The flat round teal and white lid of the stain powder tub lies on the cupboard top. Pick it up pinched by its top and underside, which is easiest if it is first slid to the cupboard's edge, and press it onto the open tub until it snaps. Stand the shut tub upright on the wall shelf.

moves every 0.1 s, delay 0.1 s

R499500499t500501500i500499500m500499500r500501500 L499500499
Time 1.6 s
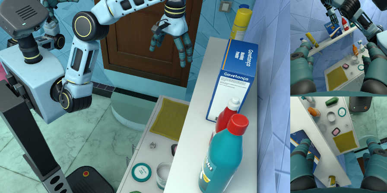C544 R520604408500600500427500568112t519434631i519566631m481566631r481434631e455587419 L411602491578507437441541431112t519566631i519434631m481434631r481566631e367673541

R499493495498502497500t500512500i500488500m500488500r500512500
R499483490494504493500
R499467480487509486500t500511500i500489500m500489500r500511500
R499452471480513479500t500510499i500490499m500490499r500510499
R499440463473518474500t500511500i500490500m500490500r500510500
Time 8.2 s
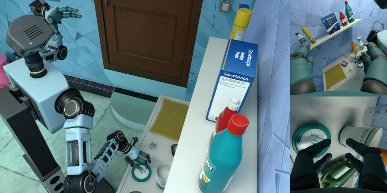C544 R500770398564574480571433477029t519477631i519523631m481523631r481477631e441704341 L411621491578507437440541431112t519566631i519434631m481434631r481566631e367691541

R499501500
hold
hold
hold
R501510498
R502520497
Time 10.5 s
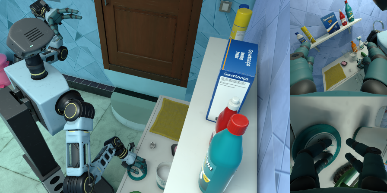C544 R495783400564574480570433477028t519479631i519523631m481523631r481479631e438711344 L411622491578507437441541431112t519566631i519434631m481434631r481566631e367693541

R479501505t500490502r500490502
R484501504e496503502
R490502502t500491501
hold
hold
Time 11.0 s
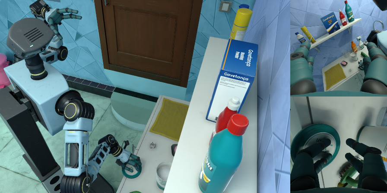C544 R488782402564574480570433477030t519477631i519523631m481523631r481477631e435712345 L411622491578507437441541431112t519566631i519434631m481434631r481566631e367693541

hold
R499493499
R497483499
R492477501499500497500t500494501
R485478503497500493500t500505499i500495499m500495499r500507499
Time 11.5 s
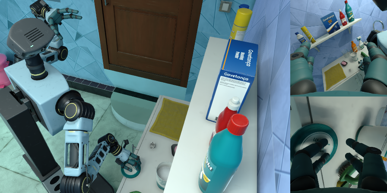C544 R487779402564574480571433477037t519470632i519523631m481523631r481470632e435711344 L411622491578507437441541431112t519566631i519434631m481434631r481566631e367693541

R473487507496501487500t500515496i500485495m500485495r500521494
R463496510495501482500t500506499i500501500m500501500r500506499e478516515
R456502512494500479500t500502500e475521521
R454504514494499478500
R456506514494499478500
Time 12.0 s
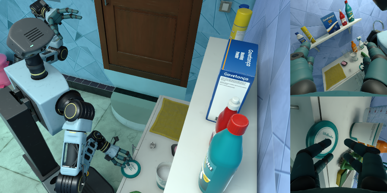C544 R475776406578557474555418483027t519478631i519520631m481520631r481479631e428715348 L411622491578507437440541431112t519566631i519434631m481434631r481566631e367693541

R461508512494500478500r500499500
R470514509494500478500
R480521506494500478500e481520534
R488526504494499478500e481519537
R492528502494499479500e482518541
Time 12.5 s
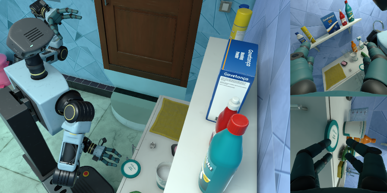C544 R462781410592526470525403492029t519477631i519523631m481523631r481477631e418724361 L411622491578507437440541431112t519566631i519434631m481434631r481566631e367693541

R494527501495500481500e484516541
R497524500495500485500e488513539
R504516498497500490500e492508526
R513509495e499503511
R520503492e504501499
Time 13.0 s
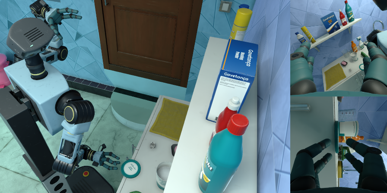C544 R461789411595501469501400500029t519477631i519523631m481523631r481477631e412731377 L411622491578507437441541431112t519566631i519434631m481434631r481566631e367693541

R523501491500500500500
R523499492
R520499493
R514499495
hold
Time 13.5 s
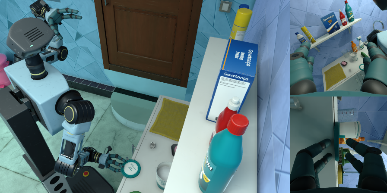C544 R470790408595500469500400500029t519477631i519523631m481523631r481477631e415731376 L411622491578507437441541431112t519566631i519434631m481434631r481566631e367693541

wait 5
R499500499
hold
hold
Rt500504500i500495500m500495500r500505500
hold
Rt500504500i500495500m500495500r500505500
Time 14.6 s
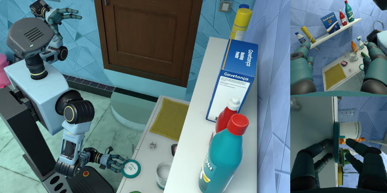C544 R471790407595500469500400500024t519480631i519520631m481520631r481480631e415731375 L411622491578507437441541431112t519566631i519434631m481434631r481566631e367693541

Rt500504500i500495500m500495500r500505500
Rt500504500i500495500m500495500r500505500
Rt500504500i500495500m500495500r500505500
Rt500504500i500495500m500495500r500505500
Rt500504500i500495500m500495500r500505500
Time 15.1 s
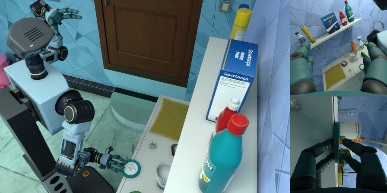C544 R471790407595500469500400500013t519485631i519514631m481514631r481486631e415731375 L411622491578507437441541431112t519566631i519434631m481434631r481566631e367693541

Rt500504500i500495500m500495500r500505500
Rt500504500i500495500m500495500r500505500
Rt500504500i500495500m500495500r500505500
Rt500504500i500495500m500495500r500503500
Rt500501499i500496498m500496498r500504498
Rt500505497i500489494m500489494r500511494
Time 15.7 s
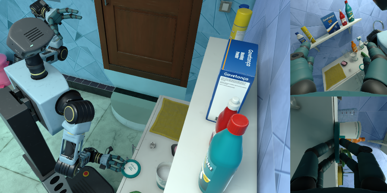C544 R471790407595500469500400500002t519491631i519508632m481508632r481491632e415731375 L411622491578507437441541431112t519566631i519434631m481434631r481566631e367693541

Rt500510495i500483491m500483491r500517491
Rt500511495i500483491m500483491r500518491
Rr500518491
Rt500509496
Rm500483491
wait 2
R500491499
R500481499
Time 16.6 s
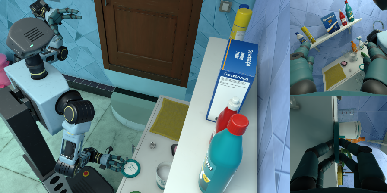C544 R471790407595500469500400500000t519492630i519507631m481507631r481493631e415731375 L411622491578507437441541431112t519566631i519434631m481434631r481566631e367693541

R501469498
R504461496
R513456492499500498500
R522454487
R529454484499500497500
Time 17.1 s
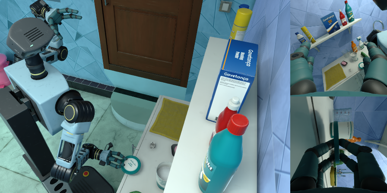C544 R473777406595501469501400500000t519492630i519506631m481507631r481493631e414726366 L411622491578507437441541431112t519566631i519434631m481434631r481566631e367693541

R533454483499499497500
R533456483499500496500
R530460484
R524468487499500497500
R517477490
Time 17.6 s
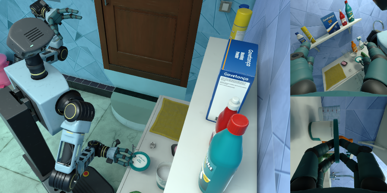C544 R486759399595497469497400501000t519492630i519506631m481507631r481493631e419719354 L411622491578507437441541431112t519566631i519434631m481434631r481566631e367693541

R510486494
hold
R501498499500500499500
hold
hold
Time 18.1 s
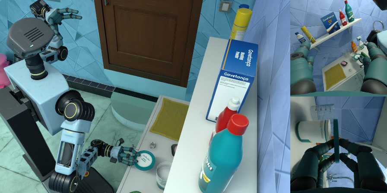C544 R490752397595495470496400502000t519492630i519506631m481507631r481493631e421716350 L411622491578507437441541431112t519566631i519434631m481434631r481566631e367693541

R507500497
R516501493
R527501489
R535502486
R539502485
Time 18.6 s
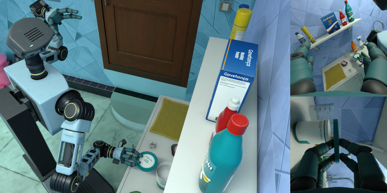C544 R495753395595495470495400502000t519492630i519506631m481507631r481493631e423716350 L411622491578507437441541431112t519566631i519434631m481434631r481566631e367693541

R537503485
R529505488
R520507491
R512510495
R506512497
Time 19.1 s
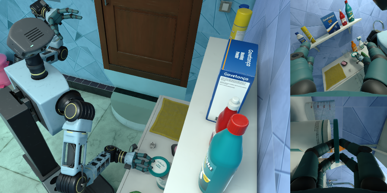C544 R509755389595495470495400502000t519492630i519506631m481507631r481493631e429716348 L412622491578507437441541431112t519566631i519434631m481434631r481566631e367693541

R503513498
R502513498
R501509499
hold
hold
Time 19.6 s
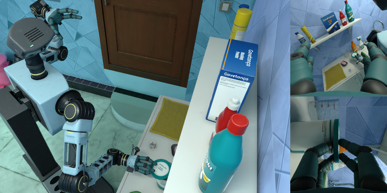C544 R511760388595494470495400502000t519492630i519506631m481507631r481492631e430718350 L411622491578507437441541431112t519566631i519434631m481434631r481566631e367693541

hold
hold
hold
hold
hold
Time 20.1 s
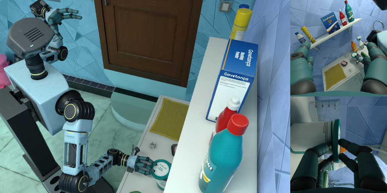C544 R511760388595495469495400502000t519492630i519506631m481507631r481492631e430718351 L411622491578507437441541431112t519566631i519434631m481434631r481566631e367693541

Rt500504498i500492496m500491496r500509496
Rt500501500i500501500m500499500r500499500
Rt500498500i500502500m500502500r500498500
Rt500496500i500504500m500504500r500496500
Rt500489500i500512500m500512500r500489500
Rt500485500i500515500m500516500r500486500
Rt500490501i500512500m500512500r500489500
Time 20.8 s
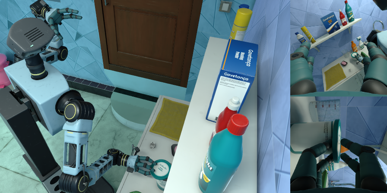C544 R511760388595495470495400502014t519484631i519514631m481514631r481485631e430718351 L411622491578507437441541431112t519566631i519434631m481434631r481566631e367693541

hold
Rm500502500r500498500
hold
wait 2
R492500503
R484500507
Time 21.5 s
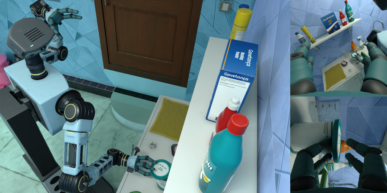C544 R511760389595495470495400502030t519477631i519523631m481523631r481477631e430718350 L411622491578507437441541431112t519566631i519434631m481434631r481566631e367693541

R477499510501500501500
R477497510501500503500
R484492507502500505500
R493488503502500508500
R502487500502500508500
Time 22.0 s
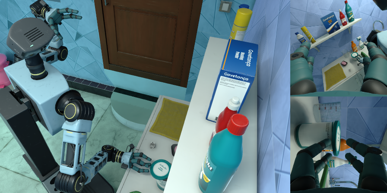C544 R504759392595499469499400500030t519477631i519523631m481523631r481477631e426718351 L411622491578507437441541431112t519566631i519434631m481434631r481566631e367693541

R507489497502500506500
R511493496
R513496496501500502500
R515498495
R515499495500500500500e511499498
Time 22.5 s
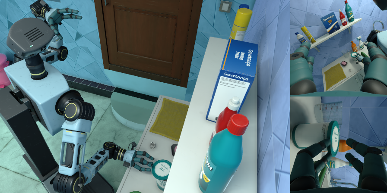C544 R508756391595507469507400498030t519477631i519523631m481523631r481477631e427715348 L411622491578507437441541431112t519566631i519434631m481434631r481566631e367693541

R515500495
R513500495
R509500497
R504499498
hold
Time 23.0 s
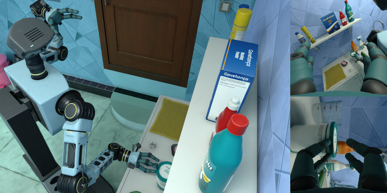C544 R513756390595507469507400498030t519477631i519523631m481523631r481477631e430715347 L411622491578507437440541431112t519566631i519434631m481434631r481566631e367693541

hold
hold
R492496501501500500500
R485490503503501500500
R486480504508502499500
R491472502514504499500
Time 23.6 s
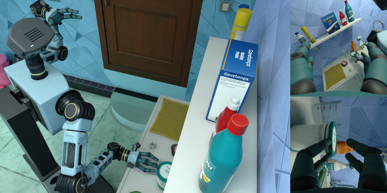C544 R512755390595508469507400497030t519477631i519523631m481523631r481477631e429714347 L412622491578507437440541431112t519566631i519434631m481434631r481566631e367693541

R499475500518506498500
R505482498520507498500
R508490497521507498500
R510493497521507498500
R510495497521507498500e498505504
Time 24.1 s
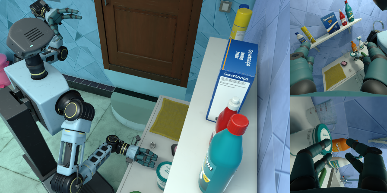C544 R511746390593513465503404472030t519477631i519523631m481523631r481477631e425713347 L411622491578507437441541431112t519566631i519434631m481434631r481566631e367693541

R510495497521507498500
R509495497522507498500
R509495497522506499500
R509495496521506499500
R510495496521506498500
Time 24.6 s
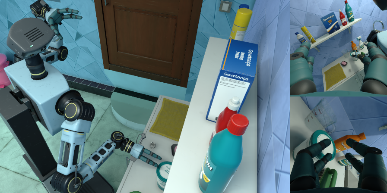C544 R515744389589522461496418444030t519477631i519523631m481523631r481477631e424716349 L411622491578507437441541431112t519566631i519434631m481434631r481566631e367693541

R510496496521507498500
R510498497521507498500e498507507
R509500497521507499500e498506507
R509501497521507499500e498506507
R509502496522507498500e496507508
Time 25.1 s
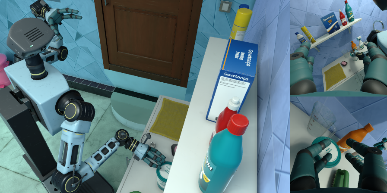C544 R520743388586532461487439422030t519477631i519523631m481523631r481477631e422718352 L411622491578507437441541431112t519566631i519434631m481434631r481566631e367693541

R509503496522507498500e496507508
R509503496521506498500
R509503496521506498500
R509503496521507499500
R509503496521507499500
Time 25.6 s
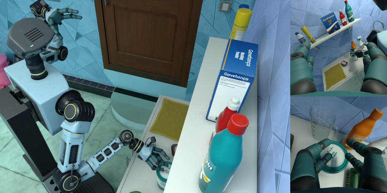C544 R524745386584541464477467409030t519477631i519523631m481523631r481477631e421721355 L411622491578507437440541431112t519566631i519434631m481434631r481566631e367693541

R509503496520506499500
R508503496519506498500
R506502497515505498500e493509514
R504501498512504499500e493509515
R502500498e495506511
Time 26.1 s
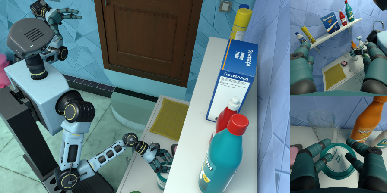C544 R528747385582549469468494405030t519477631i519523631m481523631r481477631e419724360 L411622491578507437441541431112t519566631i519434631m481434631r481566631e367693541

hold
hold
hold
R500506498
R501512496
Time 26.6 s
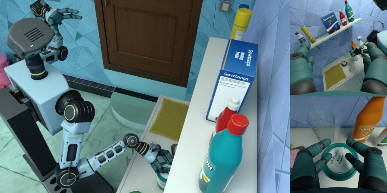C544 R529747385581550471466500406030t519477631i519523631m481523631r481477631e418726363 L411622491578507437441541431112t519566631i519434631m481434631r481566631e367693541

R501514496
R501512497
R501510498
R501509498e497503507
R501508499e495505510
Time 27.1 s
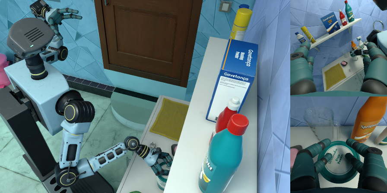C544 R530752383581550471466500406030t519477631i519523631m481523631r481477631e417726364 L411622491578507437440541431112t519566631i519434631m481434631r481566631e367693541

R501508499e495506512
R501511498
R502513498
hold
R502513498
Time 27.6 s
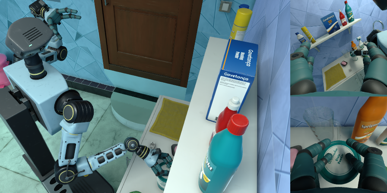C544 R530752384582549471466500406030t519477631i519523631m481523631r481478631e416728367 L410622491578507437441542431112t519566631i519434631m481434631r481566631e367693541

hold
Rr500498501
Rm500499501
hold
R502507498m500498501
R500498500r500498501
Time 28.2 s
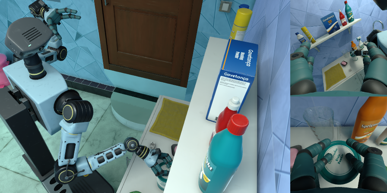C544 R530753384582549471466500406030t519477631i519523631m481524631r481478631e416728368 L410622491578507437441542431112t519566631i519434631m481434631r481566631e367693541

R499490501r500498501
R497482503r500498501
R496479503r500499500e501498496
R495485502m500501500r500501500
hold
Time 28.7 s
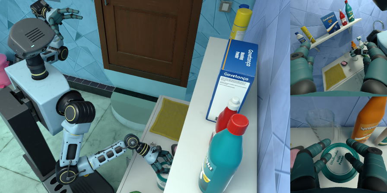C544 R529748385581550471466500406030t519477631i519523631m481522632r481476632e416728367 L412622491578507437440541431112t519566631i519434631m481434631r481566631e367693541

hold
hold
hold
Rr500499500
Rt500489502i500511503m500511502r500489502
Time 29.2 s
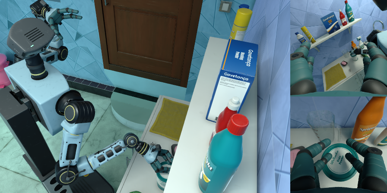C544 R529747385581550471466500406030t519477631i519523631m481523632r481477631e416728367 L412622491578507437440541431112t519566631i519434631m481434631r481566631e367693541

Rt500466501i500535501m500536500r500465500
Rt500446491i500558490m500556491r500445491
Rt500443481i500558481m500556483r500444483
Rt500461481i500543480m500543480r500457480
Rt500480487
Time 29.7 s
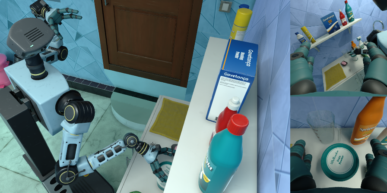C544 R529747385581550471466500406112t519417622i519579624m481578625r481423625e416728367 L411622491578507437441541431112t519566631i519434631m481434631r481566631e367693541

Rt500493494m500511491
Ri500503497
R498501499t500506504i500494504m500495503r500506504
R496508499t500513508i500487508m500487508r500513508
R493517500t500512508r500513508
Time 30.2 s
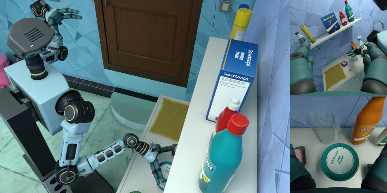C544 R529747385581550471466500406112t519409616i519591616m481592615r481409616e416728367 L411622491578507437440541431112t519566631i519434631m481434631r481566631e367693541

R489528501t500513508i500489506m500489507r500512508
R487536501t500511507i500489507m500489507r500511507
R489539500t500504502i500495503m500495503r500505503
R493539499t500504503i500496503m500494504r500505503e487504519
R498537499t500502501i500497501m500495502r500505502
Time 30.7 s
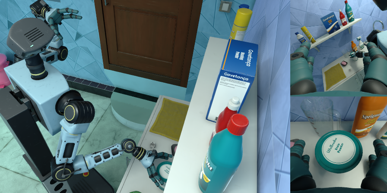C544 R525760385581550470466500406112t519425625i519576625m481576625r481425626e411728371 L411622491578507437441541431112t519566631i519434631m481434631r481566631e367693541

R501536499t500507503i500490504m500489505r500511505
R502531499t500502501i500497502m500496502r500503502
R502525498t500505502i500492504m500492504r500508503
R501515498t500497499i500503499m500504498r500495498
Ri500503499m500504498
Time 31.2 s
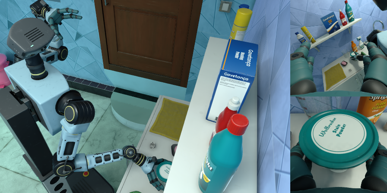C544 R526773385581550470466500406112t519430628i519569628m481568629r481433630e410730377 L411622491578507437441541431112t519566631i519434631m481434631r481566631e367693541

hold
Rm500503499
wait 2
Rt500511504i500488504m500489504r500512504
Rt500512504m500488504
hold
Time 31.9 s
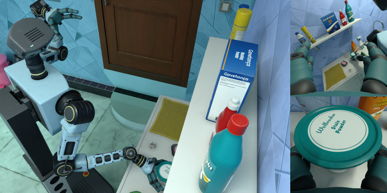C544 R526774385581550471466500406112t519429628i519571628m481572628r481429628e410730378 L411622491578507437441541431112t519566631i519434631m481434631r481566631e367693541

Rt500513501i500488501m500488501r500512501
Rt500506501i500493501m500494501r500506501
Rt500505500i500494500m500494500r500505500
Rt500499500i500499500m500495500r500505500
hold
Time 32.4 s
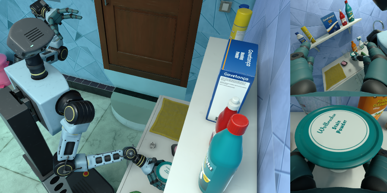C544 R526774385581550471466500406098t519444631i519557631m481556631r481444631e410730378 L411622491578507437441541431112t519566631i519434631m481434631r481566631e367693541

Rt500511502i500484503m500486502r500514502
R499500500t500523502i500466501m500470501r500529501
Rt500531499i500453496m500458496r500542496
Rt500529499i500455496m500460496r500539496
Rt500527500i500458497m500462497r500537497
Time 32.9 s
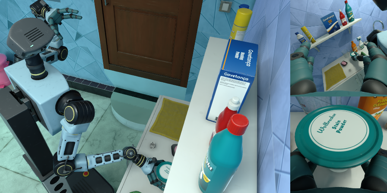C544 R526775385581550471466500406093t519446631i519555631m481551632r481450632e410730378 L411622491578507437441541431112t519566631i519434631m481434631r481566631e367693541

Rt500524501i500462499m500466498r500533498
Rt500521501i500466500m500471499r500528499
Rt500519501i500469500m500474500r500525500
Rt500518501i500471501m500475500r500524500
Rt500517501i500472501m500477500r500522500
R499498499t500516501i500473501r500521500
R499490499t500516502m500478501
R500479500r500521501e499497493
R501466505i500474502m500479501r500520501e501497492
R501458513t500517501i500472501m500477500r500523500e504499495
R503455526500499499500t500520501i500468500m500473499r500527499
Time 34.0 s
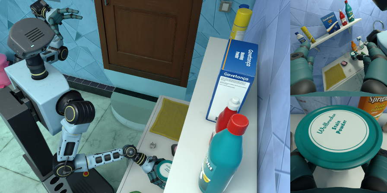C544 R526769385581551471466500406094t519445631i519555631m481551632r481449632e410730376 L412622491578507437440541431112t519566631i519434631m481434631r481566631e367693541

R505455538t500522501i500465500m500470499r500529499
R507456546500498499500
R507455549t500521501i500467500m500472499r500528499e525515525
R507456549t500520501i500468500r500527499
R507456548500498499500
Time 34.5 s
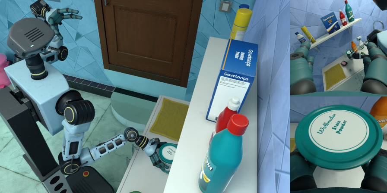C544 R529751400582550472467500405093t518446631i519555631m481551632r481450632e416733382 L412622491578507437441541431112t519566631i519434631m481434631r481566631e367693541

R507456548m500473500r500526500
R507455548500498499500e535509538
R506453547e537505540
R506452545500498500500i500469501m500474500r500525500e538502542
R506450542e538497544
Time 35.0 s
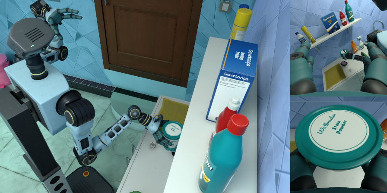C544 R533733421582550473469499405093t518446631i519555631m481551632r481450632e430738397 L412622491578507437441541431112t519566631i519434631m481434631r481566631e367693541

R505447539501498499500e538493545
R504444536501498499500e537489545
R503443533e537485545
R502441530500498499500
R502439527
